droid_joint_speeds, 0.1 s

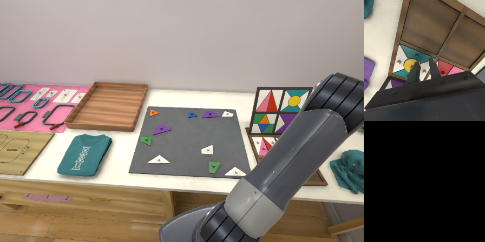R joints 65 49 72 0 58 -89, 281 -481 57, 0 -1 -100, -40 92 -1, 25. Torso joints 464. Base. Camera 17 129 690, 66 -19 -73, -28 -96 0

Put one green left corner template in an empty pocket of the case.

[-0.23, -0.39, 0.69, 0.00, -0.31, 0.26, 0.77, 0.000, 0.000, 0.000, 0.00]
